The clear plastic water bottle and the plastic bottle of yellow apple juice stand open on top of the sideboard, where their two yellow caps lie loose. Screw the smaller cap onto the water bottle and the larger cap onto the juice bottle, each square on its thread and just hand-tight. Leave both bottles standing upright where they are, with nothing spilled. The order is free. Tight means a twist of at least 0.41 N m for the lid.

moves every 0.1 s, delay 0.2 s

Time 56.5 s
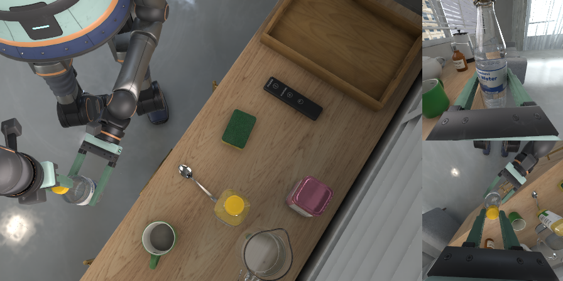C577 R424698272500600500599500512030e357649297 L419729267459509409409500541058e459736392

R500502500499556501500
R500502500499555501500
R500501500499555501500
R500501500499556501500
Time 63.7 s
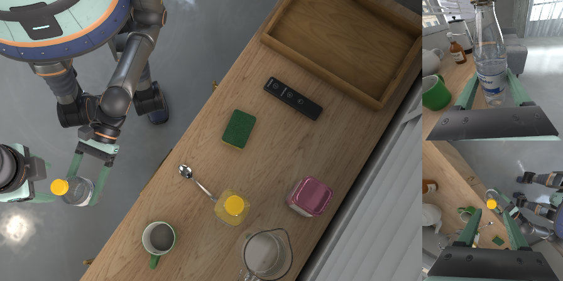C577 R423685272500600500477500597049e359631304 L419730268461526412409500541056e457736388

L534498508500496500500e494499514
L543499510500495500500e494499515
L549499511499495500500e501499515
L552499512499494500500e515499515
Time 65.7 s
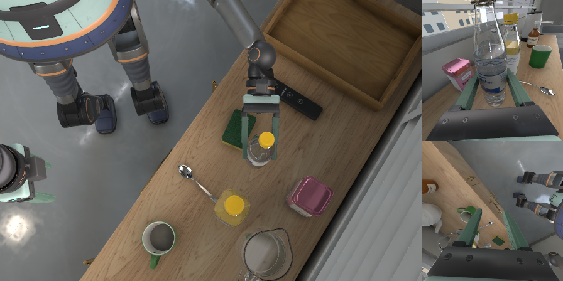C577 R423685272500600500477500597049e359631304 L527730291497525403400500503056e493724411

L552499513499493500500
L550499512500494500500
L545500511500495500500
L537504508500496500500
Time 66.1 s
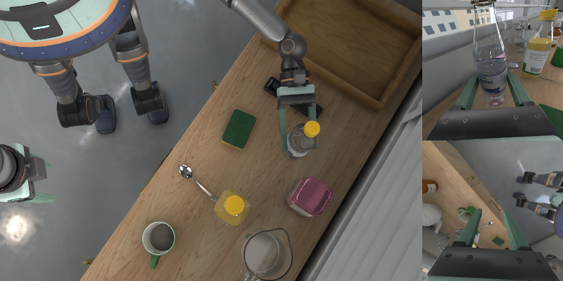C577 R423685272500600500477500597049e359631304 L550730296506524403400500494056e499722408

L528510505500497500500
L519517501500498500500
L513522498
L508522497
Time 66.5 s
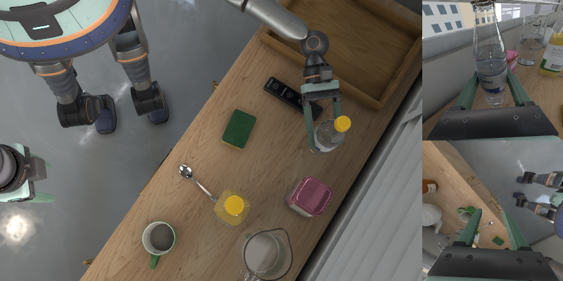C577 R423685272500600500477500597049e359631304 L565734298511524404401500489056e504720403

L504518498
L502514499
L501509500
L500504500
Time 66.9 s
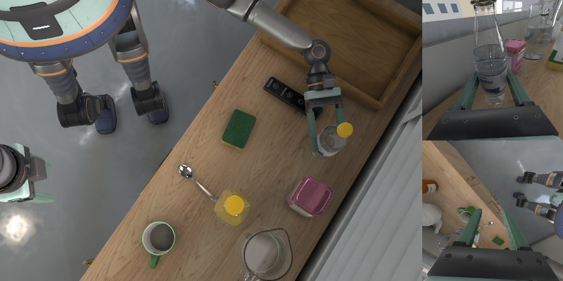C577 R424685272500600500477500597049e359631304 L568743297511524403401500489056e504721396

L499501501
hold
L499501501501499500500
hold
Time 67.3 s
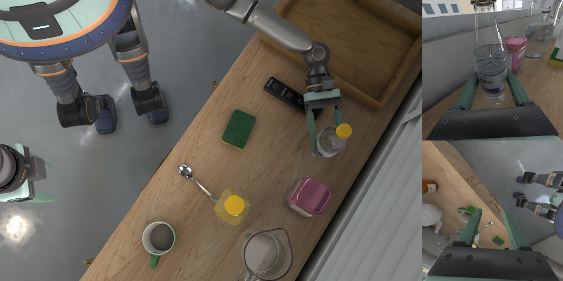C577 R423685272500600500477500597049e359631304 L569744297511523403401500488056e503721395

hold
L500499500500500500500
hold
hold
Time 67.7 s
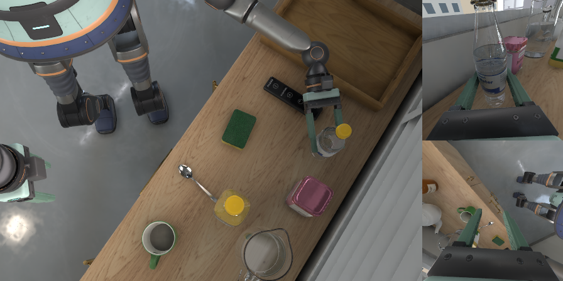C577 R423685272500600500477500597049e359631304 L568744297512524404401500487056e503722396

hold
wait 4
L500499500500500500524
L500500500
hold
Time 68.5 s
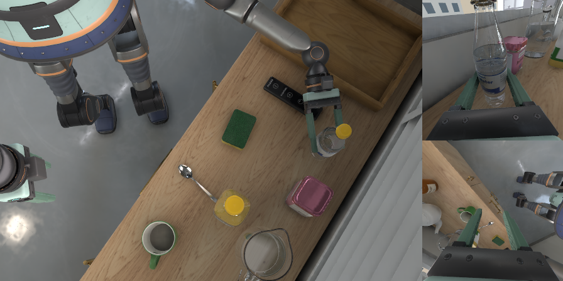C577 R423685272500600500477500597049e359631304 L568744297512524404401500487056e503722396

hold
hold
hold
hold
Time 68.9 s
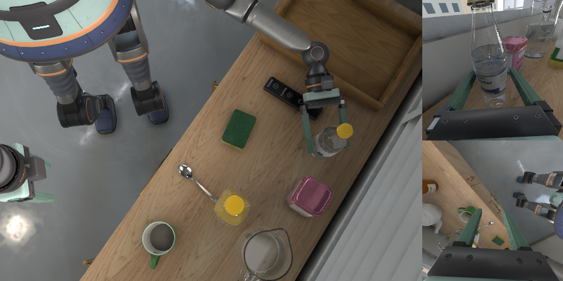C577 R423685272500600500477500597049e359631304 L568744297512524404401500487080e503722396

L499499505
L498497514500501500500
L496493524
L495489533
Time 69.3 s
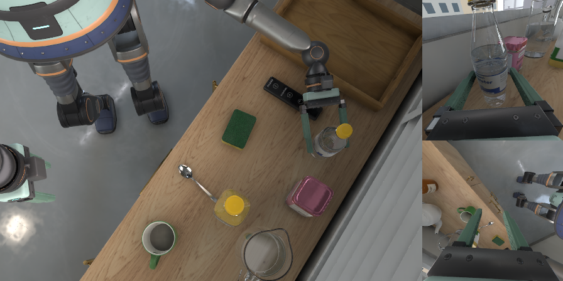C577 R423685272500600500477500597049e359631304 L568744298512524404401500487080e503722396

L494488538
L495487538
L496489532
L496492524
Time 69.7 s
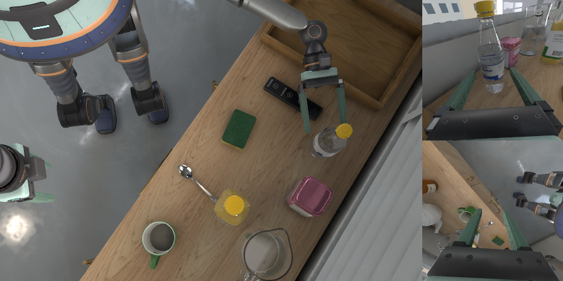C577 R423685272500600500477500597049e359631304 L567740312512524404401500488080e500722408

L498495514
hold
hold
hold
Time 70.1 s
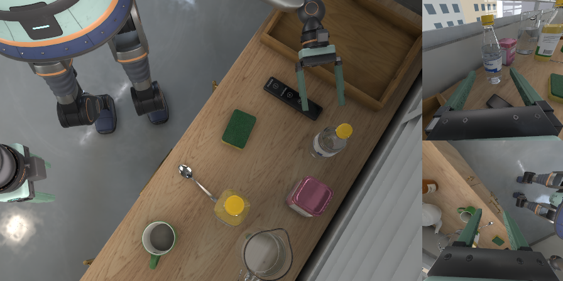C577 R423685272500600500477500597049e359631304 L565737323512524404401500488080e496721416

hold
hold
hold
hold
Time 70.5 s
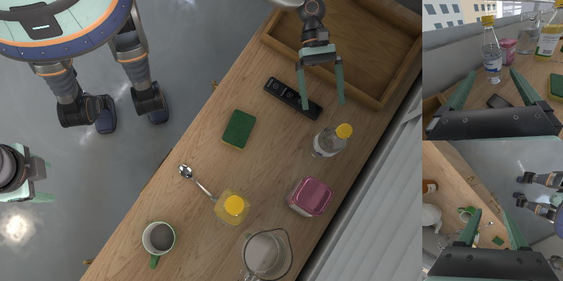C577 R423685272500600500477500597049e359631304 L565737323512524404401500488080e496721416

hold
hold
hold
hold
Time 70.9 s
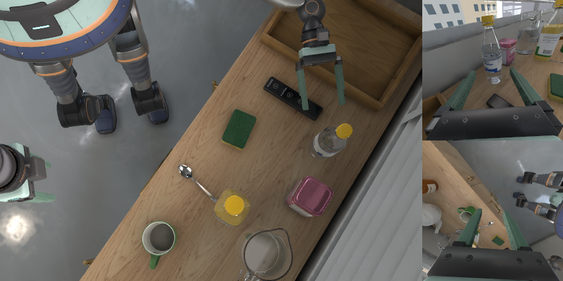C577 R423685272500600500477500597049e359631304 L565737323512524404401500488080e496721416

done
